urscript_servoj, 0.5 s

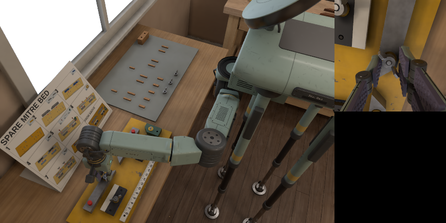R joints -98 102 87 79 79 95 -84, 540 497 66, 1 0 -100, 98 21 1, 24. Torso joints 596. Base. Camera 160 802 1007, 24 -57 -79, -92 -40 1
servoj([-1.7181, 1.7808, 1.5141, 1.3870, 1.3715, 1.6584, -1.4674])
rq_move(203)
set_torso([0.596])
set_base([0.000, 0.000, 0.0000])

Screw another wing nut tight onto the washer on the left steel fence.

servoj([-1.7159, 1.7543, 1.4858, 1.3845, 1.4029, 1.6874, -0.7029])
rq_move(239)
set_base([0.000, 0.000, 0.0002])
